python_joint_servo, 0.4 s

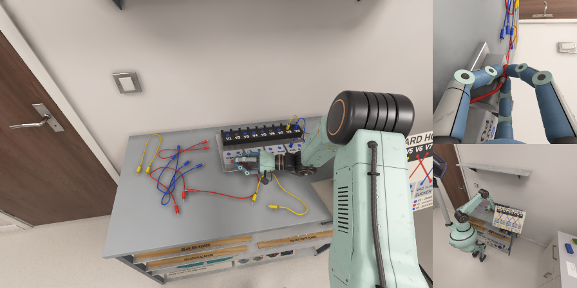R joints 19 48 106 87 78 -129, 503 70 916, 32 91 -27, 58 3 82, 8, tips 0 -12 147, 9 5 147, -12 8 146. Torso joints 274. Base. Camera 52 202 1523, 67 -7 -74, -10 -99 0
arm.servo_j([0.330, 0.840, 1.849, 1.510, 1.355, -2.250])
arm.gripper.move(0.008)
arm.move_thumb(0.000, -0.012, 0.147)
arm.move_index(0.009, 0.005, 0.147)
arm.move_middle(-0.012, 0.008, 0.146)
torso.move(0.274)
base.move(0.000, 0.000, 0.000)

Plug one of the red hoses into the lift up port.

arm.servo_j([0.331, 0.800, 1.820, 1.414, 1.350, -2.117])
arm.gripper.move(0.000)
arm.move_thumb(0.000, -0.004, 0.143)
arm.move_index(0.000, 0.000, 0.141)
arm.move_middle(-0.002, 0.001, 0.141)
